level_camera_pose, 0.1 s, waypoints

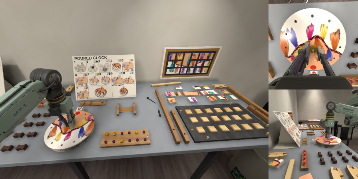R -314 432 352, 0 100 0, -100 0 -4, 22. Base. Camera 1362, 0 55 83, 100 0 0
R421608338500600500400500496022 B500500500

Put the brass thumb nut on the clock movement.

R421608338500600500400500497000 B500499500
